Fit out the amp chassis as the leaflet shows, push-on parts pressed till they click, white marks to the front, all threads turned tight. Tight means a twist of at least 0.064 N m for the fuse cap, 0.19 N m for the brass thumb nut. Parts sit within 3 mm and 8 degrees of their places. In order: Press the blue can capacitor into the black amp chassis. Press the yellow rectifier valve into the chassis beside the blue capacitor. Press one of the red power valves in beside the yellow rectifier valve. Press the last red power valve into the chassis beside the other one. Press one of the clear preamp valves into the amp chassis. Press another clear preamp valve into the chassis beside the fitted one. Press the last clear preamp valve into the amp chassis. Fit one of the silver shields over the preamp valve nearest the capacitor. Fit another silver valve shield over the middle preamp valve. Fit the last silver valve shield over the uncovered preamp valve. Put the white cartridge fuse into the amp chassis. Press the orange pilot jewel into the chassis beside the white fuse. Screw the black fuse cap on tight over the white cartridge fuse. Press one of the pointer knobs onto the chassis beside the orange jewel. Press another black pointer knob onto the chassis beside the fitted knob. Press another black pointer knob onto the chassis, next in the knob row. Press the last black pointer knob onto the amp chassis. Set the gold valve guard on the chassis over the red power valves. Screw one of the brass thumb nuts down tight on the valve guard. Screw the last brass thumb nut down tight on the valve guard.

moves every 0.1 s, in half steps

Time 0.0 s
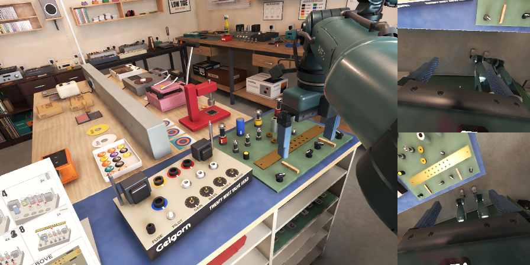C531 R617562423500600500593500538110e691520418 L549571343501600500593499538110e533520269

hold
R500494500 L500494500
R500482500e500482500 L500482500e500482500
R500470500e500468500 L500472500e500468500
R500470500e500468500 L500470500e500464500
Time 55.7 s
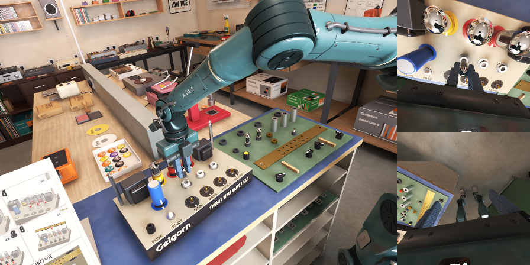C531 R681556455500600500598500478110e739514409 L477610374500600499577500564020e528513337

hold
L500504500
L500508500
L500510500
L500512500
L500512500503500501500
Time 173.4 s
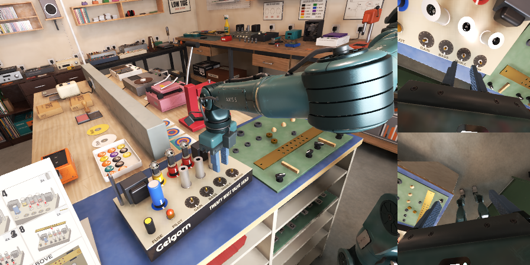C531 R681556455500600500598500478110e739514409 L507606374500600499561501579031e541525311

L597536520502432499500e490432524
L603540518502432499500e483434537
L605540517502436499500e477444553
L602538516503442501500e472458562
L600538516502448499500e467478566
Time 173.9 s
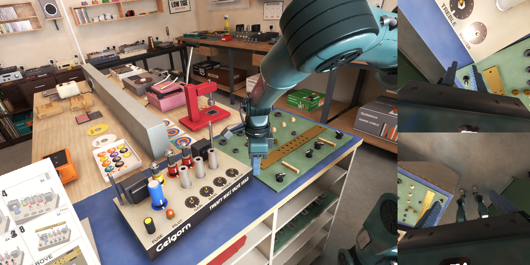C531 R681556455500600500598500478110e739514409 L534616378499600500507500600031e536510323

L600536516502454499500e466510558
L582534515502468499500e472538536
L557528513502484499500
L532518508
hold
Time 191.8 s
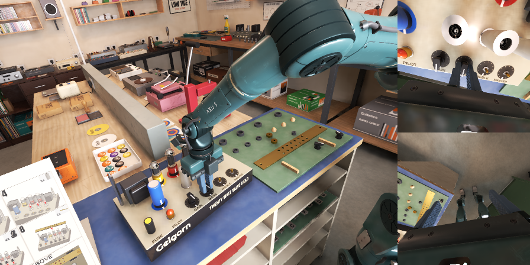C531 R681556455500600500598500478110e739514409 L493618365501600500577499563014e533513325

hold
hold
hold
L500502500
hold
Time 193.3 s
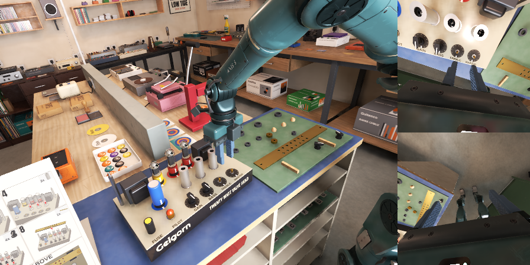C531 R681556455500600500598500478110e739514409 L512601378500600500573500569030e539498326

L588512565500488500500
L589516567502486499500e478498546
L588518565502484499500e474508548
L589520562502484499500e471514555
L589522562500484500500e467526561
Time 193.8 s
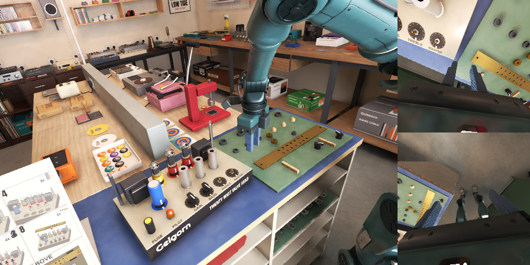C531 R681556455500600500598500479110e739514409 L535606394500600500563500578030e533497339

L588524561500484500500
L591524557502484499500
L592524554502484499500
L593526552502484499500
L594526549500484500500
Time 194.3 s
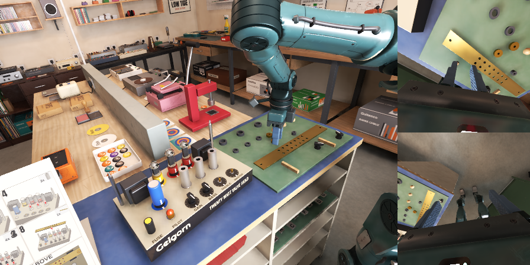C531 R681556455500600500598500478110e739514409 L560612409500600500552500586030e524510358

L597526546500484500500
L600526542502484499500
L604526536502486499500
L604526530500488500500
L600526521500490500500
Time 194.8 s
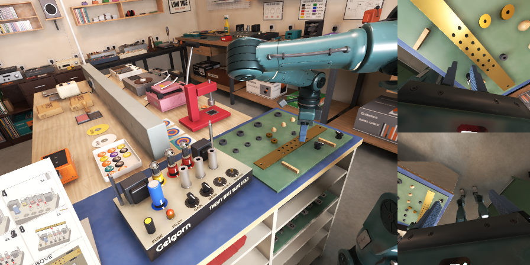C531 R681556455500600500598500478110e739514409 L586619418500600500541500591030e524532383

L597524514502492499500
L575522503
L549518499500498500500
L523510497e514514522
L508504499
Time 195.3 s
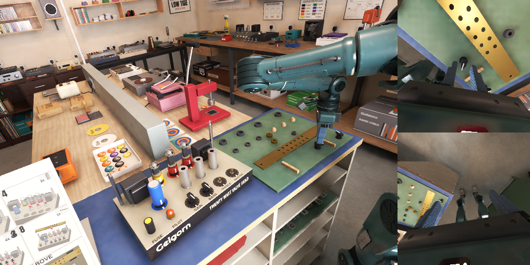C531 R681556455500600500598500479110e739514409 L600623419499600500538500592030e532546397

hold
hold
hold
L499510498499504498500
L499520498498508496500
L499530498
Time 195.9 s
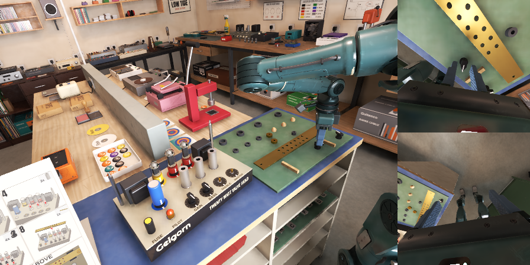C531 R681556455500600500598500478110e739514409 L600626419501600500541500591030e532546397

L499532498
L500522500
hold
hold
L500500500500500500476
hold
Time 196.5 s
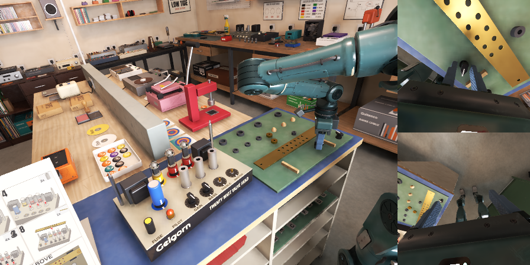C531 R681556455500600500598500478110e739514409 L600630418501600500542500591030e532548397

hold
hold
hold
hold
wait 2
L490484502
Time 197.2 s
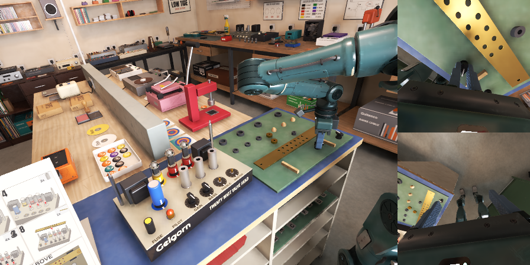C531 R681556455500600500598500478110e739514409 L600630418501600499542500591014e532548397

L477470503500502500500
L444464502500504500500
L412468498498508501500
L393472488498510501500
L391474478500512500500
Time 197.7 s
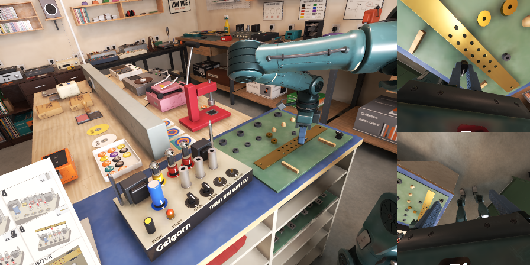C531 R681556455500600500598500479110e739514409 L581621417501600499547500588014e525534384

L394474471500514500500
L398472463500514500500
L399474456498514501500e501418410
L401474450498516501500e512426415
L403476450500518500500e519430422
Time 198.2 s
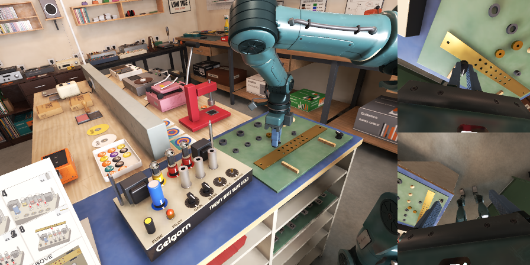C531 R681556455500600500598500478110e739514409 L554615407501600499558500581014e524512360

L405476444501518502500e526434428
L405476440499516503500e529442436
L407478439498516501500e530454442
L408480437500516500500e530464442
L410480436500516500500e528476443
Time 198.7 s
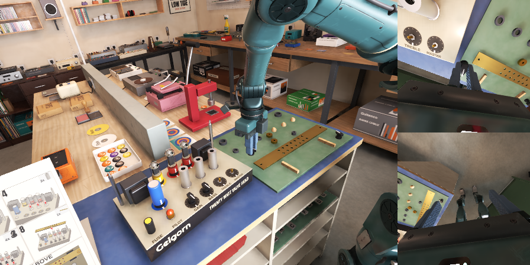C531 R681556455500600500598500478110e739514409 L529609391501600500569500572014e531498343

L409482434498516501500
L410488436498514501500
L410498436500512500500
L417508442500510500500
L439520458
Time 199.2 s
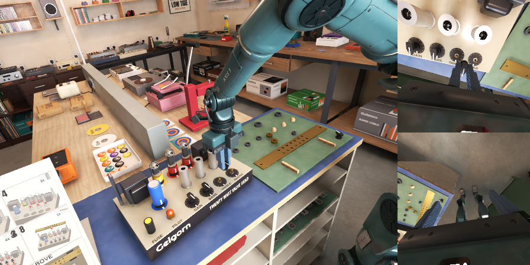C531 R681556455500600500598500478110e739514409 L507608375501600500576500565014e535499331

L465526478
L484518494
hold
L500500500
L502500499500502500500
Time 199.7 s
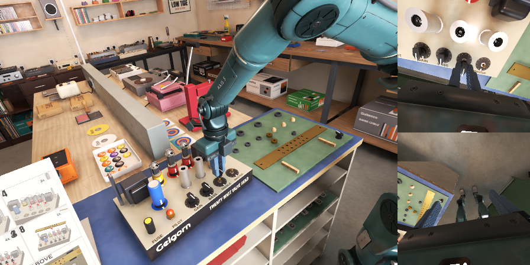C531 R681556455500600500598500478110e739514409 L504611373500600499577500564014e534502331

hold
hold
hold
L500504500502498499500
L501510502
L501514502
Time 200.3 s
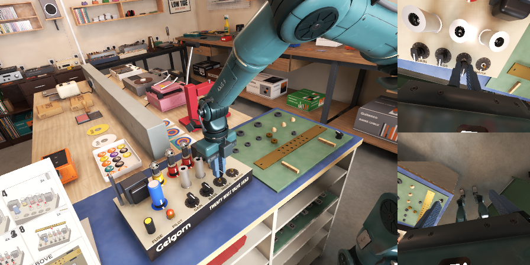C531 R681556455500600500598500478110e739514409 L504613373501600500577499564014e534503331

L500512500
L500512500
L500512500
L500512500
L500512500
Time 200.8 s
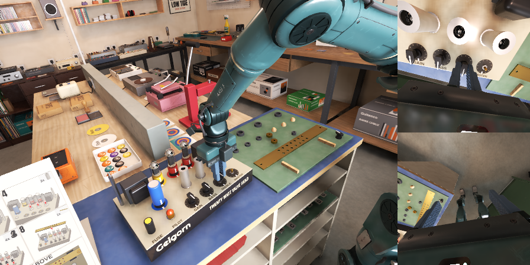C531 R681556455500600500598500478110e739514409 L504616373501600500577499564014e532504332

L500512500
L500512500
L500512500499500498500
L500512500
L500518500
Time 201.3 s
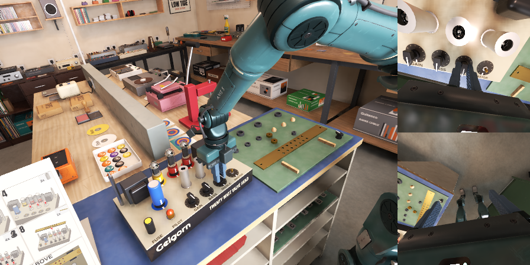C531 R681556455500600500598500478110e739514409 L504617373501600500577499564014e531505333

L500522500
L498500501
hold
hold
L498500501
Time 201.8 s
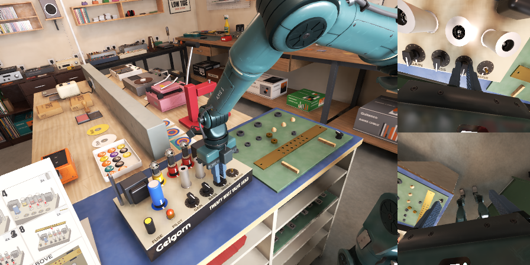C531 R681556455500600500598500478110e739514409 L504617373502600500577499564014e532505333

hold
hold
L498498501
hold
L498496501
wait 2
L498498501503500501510
L498500501503500501508
L498500501500500500500
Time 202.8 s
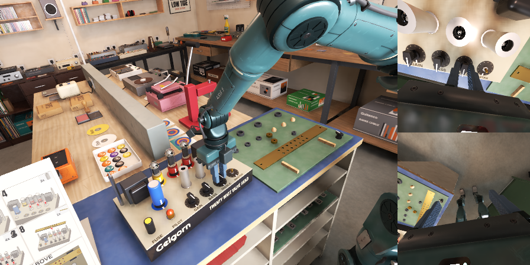C531 R681556455500600500598500478110e739514409 L504617373501600500577499564023e532505333

hold
hold
hold
L502500499
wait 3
L500476500
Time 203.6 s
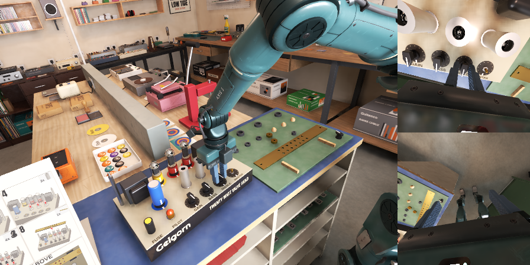C531 R681556455500600500598500478110e739514409 L504617373501600500577499564022e532505333

L503452503
L518432516500502500500
L537426532500504500508
L558446551500506500500
L575474566500506500500
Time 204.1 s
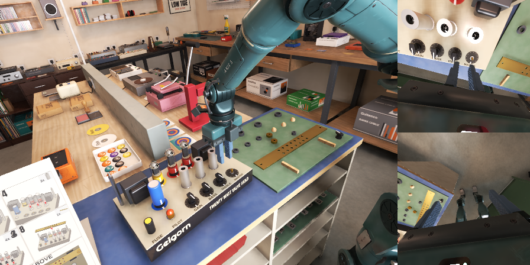C531 R681556455500600500598500478110e739514409 L511602380501600500578499562022e537496331

L585494573500508500500
L589504573500510500500
L590510570502510499500e477508549
L591512568502510499500e474518552
L591514566500512500500e472526557
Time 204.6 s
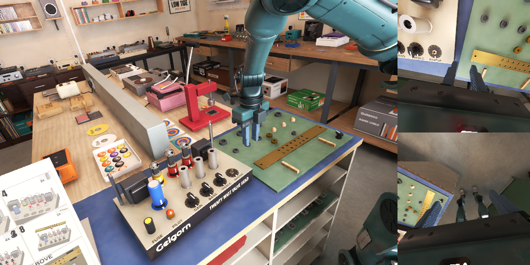C531 R681556455500600500598500478110e739514409 L534603398501600500583499556030e532495344

L594518563500512500500e471536564
L595520560502512499500e470548567
L596520557502512499500e471560571
L597522555500512500500
L599522554500512500500
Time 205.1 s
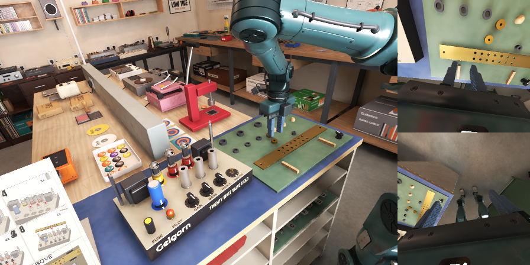C531 R681556455500600500598500478110e739514409 L559608413501600500589499546030e524509362

L600522551500512500500
L600522547500512500500
L603524544500512500500
L604524541502512499500
L606524536502512499500
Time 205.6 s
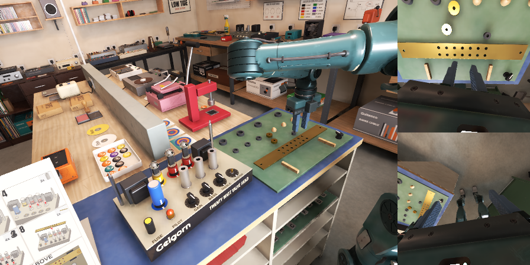C531 R681556455500600500598500479110e739514409 L586614426501600500593500535030e525536386

L606524531500510500500e552596587
L609524526500508500500
L609522522500508500500
L608524513500508500500
L601522508502506499500
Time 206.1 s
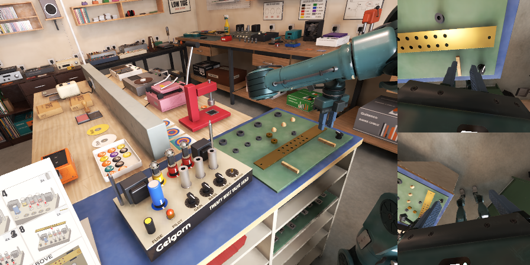C531 R681556455500600500598500478110e739514409 L614620432500600499596500528030e543559407

L580520503502504499500
L551518498
L525510498
L508504499
hold
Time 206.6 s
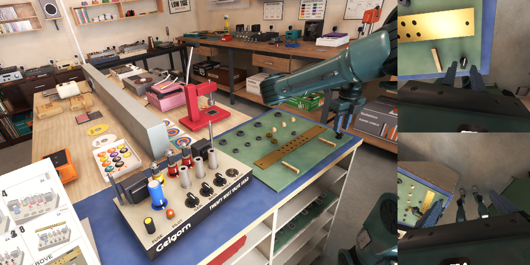C531 R681556455500600500598500479110e739514409 L627623432500600500597500526030e553566413

hold
L498510501500496500500
L498522501497494499500
L500532500497494499500
L502534499
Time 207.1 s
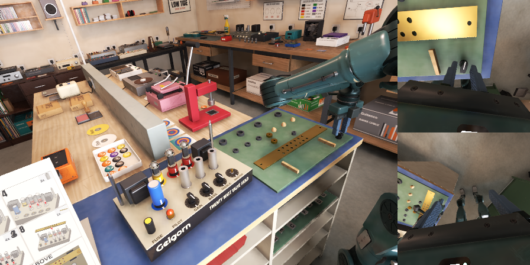C531 R681556455500600500598500479110e739514409 L626628432501600499596500530030e553568412

L500522500
L500508500
L500500500
L500500500500500500476
hold
L500500500
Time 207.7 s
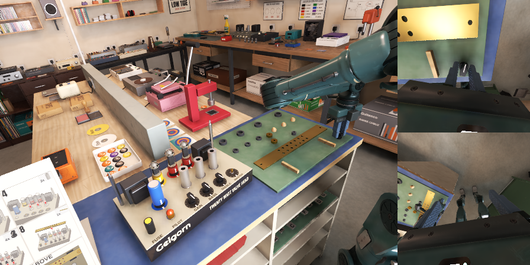C531 R681556455500600500598500478110e739514409 L626630432501600499596500530019e554569412

hold
hold
hold
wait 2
L494482500
L482464503500504500500
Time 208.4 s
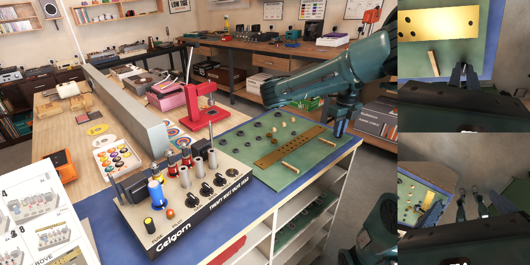C531 R681556455500600500598500478110e739514409 L626629432501600499596500529014e553568412

L450460506500518500500e456454488
L416464507500534500500
L396470505500548500500
L391476498500556500500
L392480491501562502500
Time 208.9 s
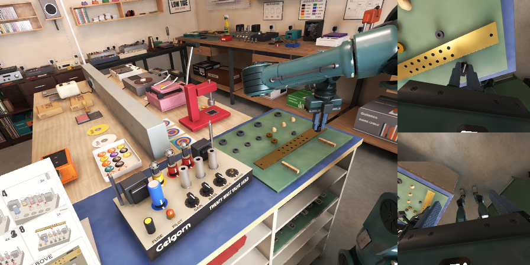C531 R681556455500600500598500479110e739514409 L602620433501600500600499492014e537553402

L397482487501566502500
L402482483499568503500
L406484479498570501500
L412486476498570501500
L416488475498568501500
